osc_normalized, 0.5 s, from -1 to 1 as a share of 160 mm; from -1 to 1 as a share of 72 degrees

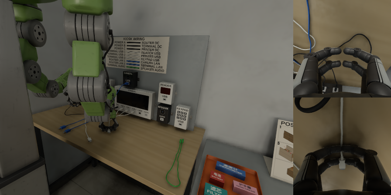R 389 26 846, -3 -3 -100, 69 -73 0, 0, tips 19 -7 129, 18 4 129, -18 14 129, -18 -14 130. L 422 398 922, 4 1 -100, -17 99 0, 3, tips 19 10 131, 18 -9 130, -18 -10 130, -18 9 131. Base. Camera -247 -581 1336, 85 46 -28, 49 -87 6

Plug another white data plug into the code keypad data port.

[-0.002, 0.003, 0.210, 0.000, 0.000, 0.000, 1.00, 0.000, 0.006, -0.003, 0.000, 0.000, 0.000, 0.000, 0.000, 0.000, 0.000, 0.000, 0.000, 0.000, 0.000, 0.000, 0.000, 0.000, 0.000, 0.95, 0.000, 0.000, 0.000, 0.000, 0.000, 0.000, 0.000, 0.000, 0.000, 0.000, 0.000, 0.000, 0.000, 0.000, 0.000]
